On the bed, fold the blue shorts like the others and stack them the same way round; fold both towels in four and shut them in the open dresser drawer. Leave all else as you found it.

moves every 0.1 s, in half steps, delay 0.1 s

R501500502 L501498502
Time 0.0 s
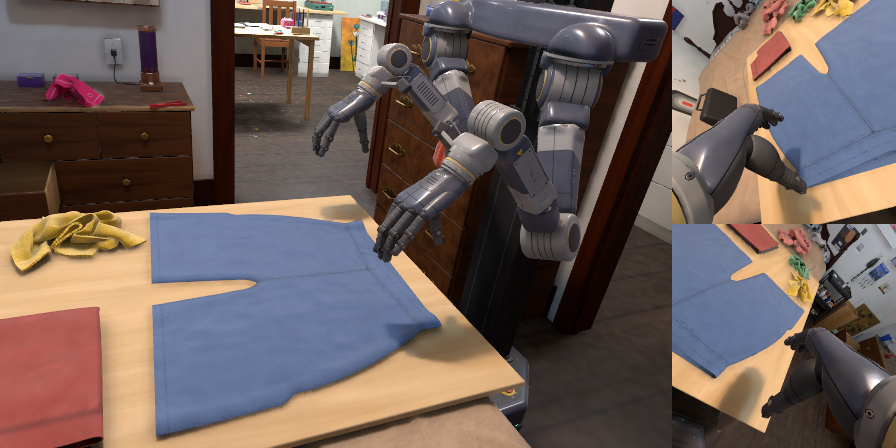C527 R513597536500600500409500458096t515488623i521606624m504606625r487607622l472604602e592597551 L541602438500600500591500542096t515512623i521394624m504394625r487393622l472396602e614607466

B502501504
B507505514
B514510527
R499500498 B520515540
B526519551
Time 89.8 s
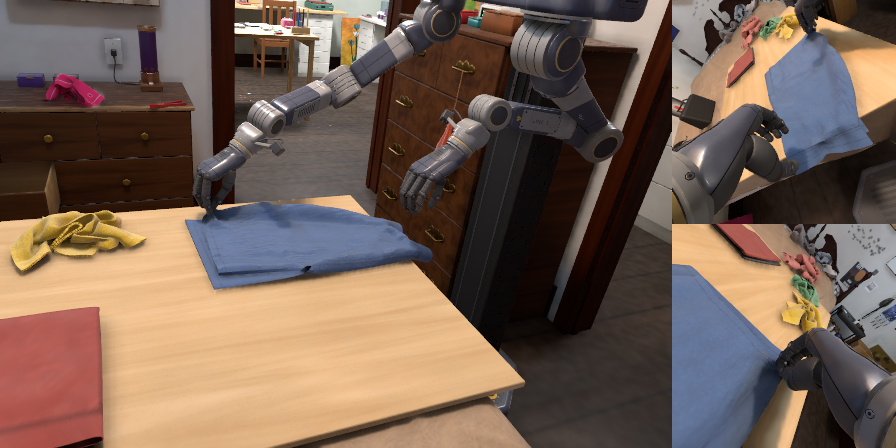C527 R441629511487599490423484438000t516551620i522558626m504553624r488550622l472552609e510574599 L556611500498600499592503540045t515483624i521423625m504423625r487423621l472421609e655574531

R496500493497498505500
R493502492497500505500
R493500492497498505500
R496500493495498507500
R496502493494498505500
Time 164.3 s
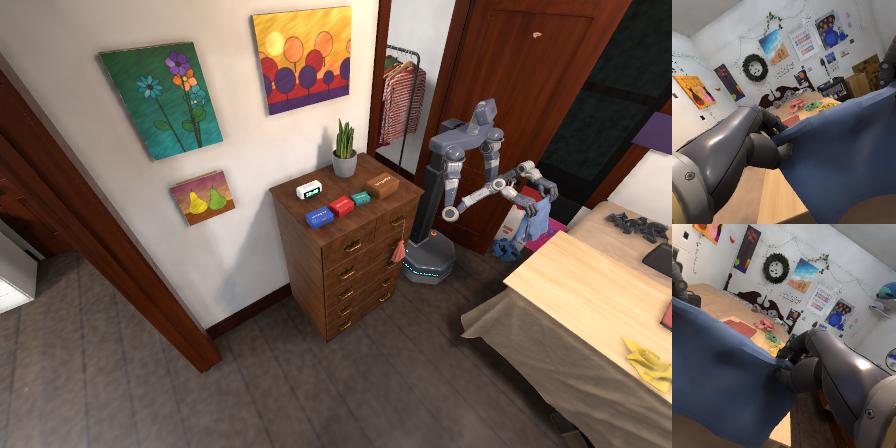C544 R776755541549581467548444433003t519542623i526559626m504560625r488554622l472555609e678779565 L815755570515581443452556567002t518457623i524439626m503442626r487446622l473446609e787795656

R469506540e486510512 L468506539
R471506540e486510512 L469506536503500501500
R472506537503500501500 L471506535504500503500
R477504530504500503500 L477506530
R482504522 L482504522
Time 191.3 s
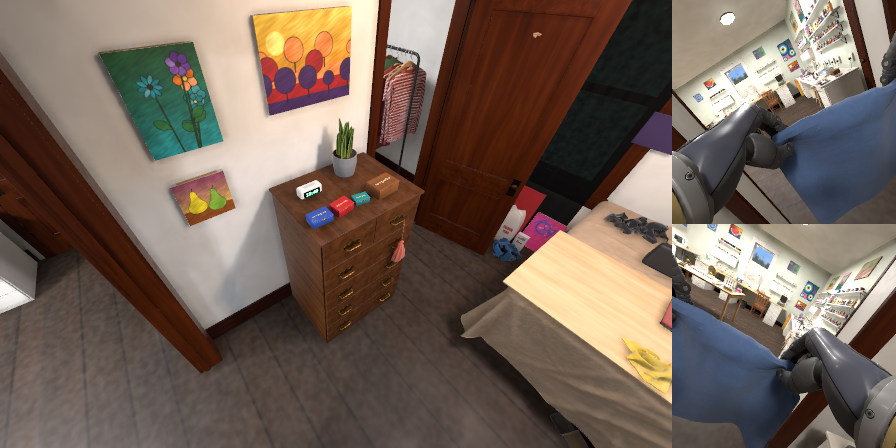C544 R189758718470583453431447450003t514542622i518561626m504559625r488554622l472555609e229797794 L217758679446583486569553550001t519457623i524439626m505442626r487447622l473446609e299798703

hold
hold
hold
hold
hold
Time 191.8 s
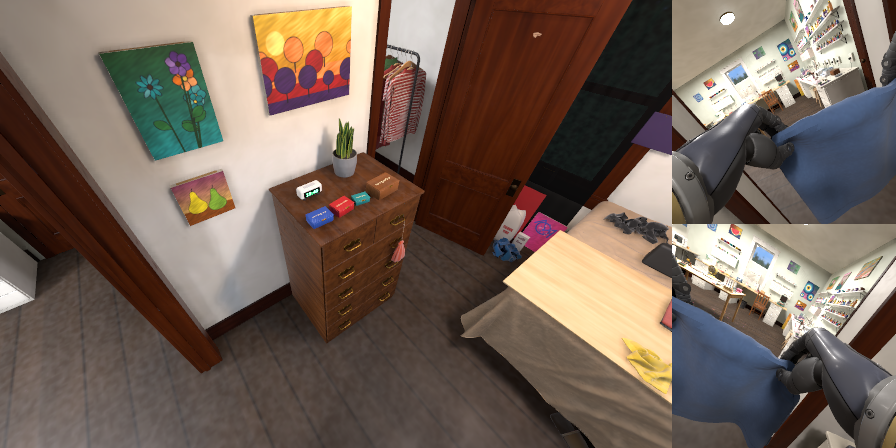C544 R189758718470583453431447450003t514542622i518561626m504559625r488554622l472555609e229797794 L217758679446583486569553550001t519457623i524439626m505442626r487447622l473446609e298798703

hold
hold
hold
hold
hold
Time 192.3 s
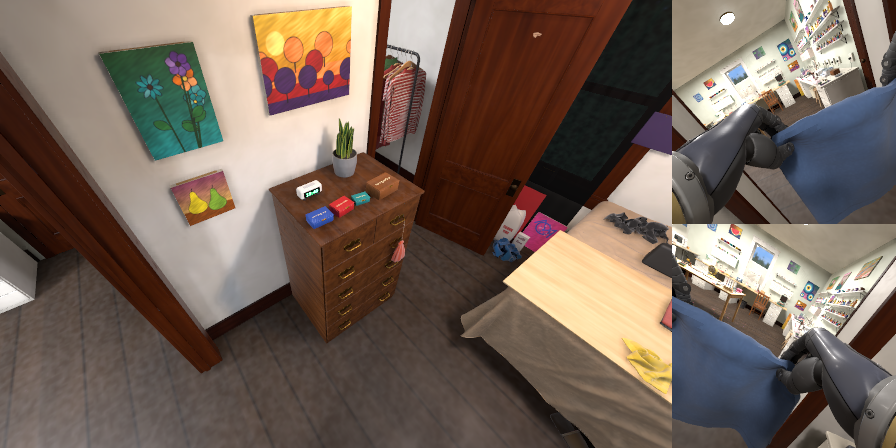C544 R189758718470583453431447450003t514542622i518561626m504559625r488554622l472555609e229797794 L217758679446583486569553550001t519457623i524439626m505442626r487447622l473446609e298798703

hold
hold
hold
hold
hold
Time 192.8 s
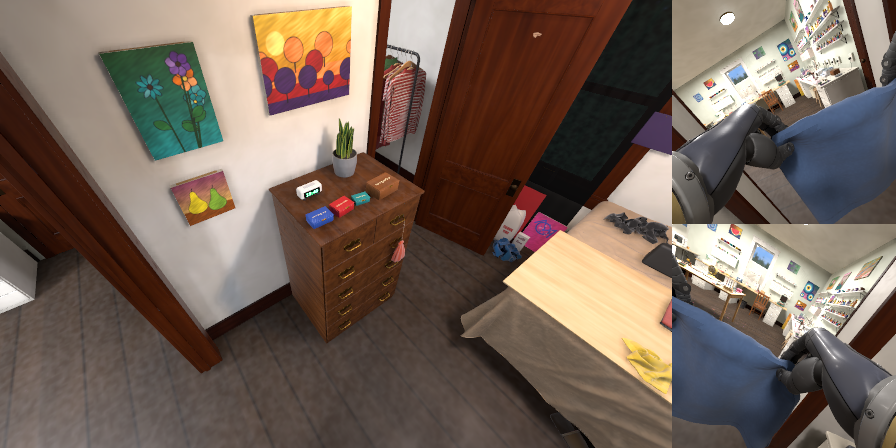C544 R189758718470583453431447450003t514542622i518561626m504559625r488554622l472555609e229797794 L217758679446583486569553550001t519457623i524439626m505442626r487447622l473446609e299798703

hold
hold
hold
hold
hold
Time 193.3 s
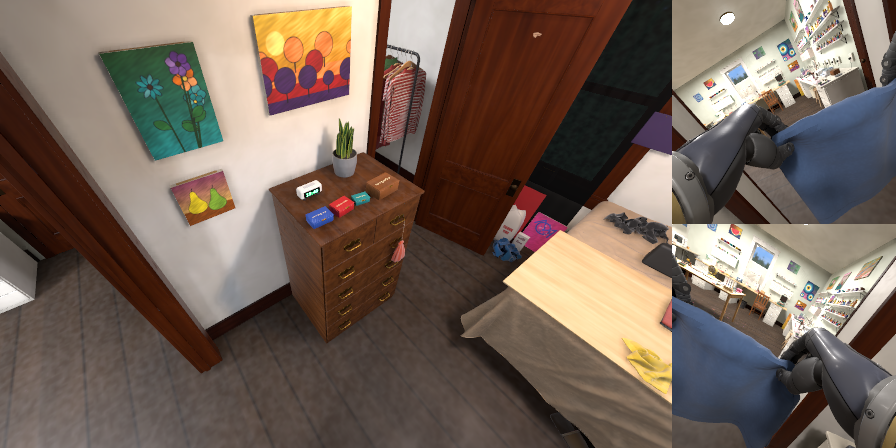C544 R189758718470583453431447450003t514542622i518561626m504559625r488554622l472555609e229797794 L217758679446583486569553550001t519457623i524439626m505442626r487447622l473446609e299798703

B501500500
B505500500
B510501500
B516501500
B520501500
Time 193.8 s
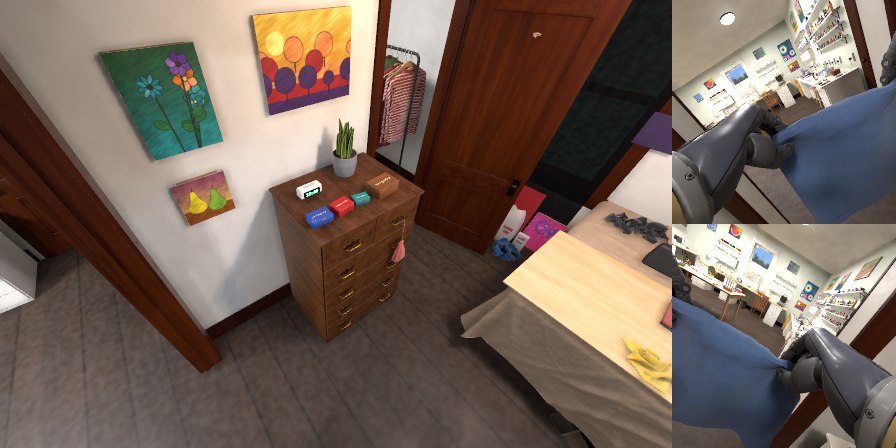C544 R186758715470583453431447450003t514542622i518561626m504559625r488554622l472555609e226797791 L214758677446583486569553550001t519457623i524439626m505442626r487447622l473446609e295798701

L499500498 B525501500
B529502501
B533502501
B537502500
B541502500
